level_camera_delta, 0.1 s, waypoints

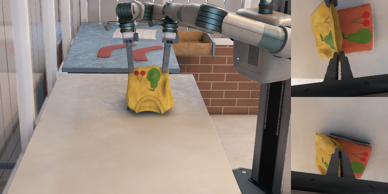R -52 632 2047, 11 97 -22, -4 22 97, 6. L 97 632 2052, -10 97 -23, -4 23 97, 7. Base. Camera 792, 1 35 94, 100 -2 0

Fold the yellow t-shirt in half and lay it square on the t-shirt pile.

R498520525492500500494 L499520524492500500493 B500500500
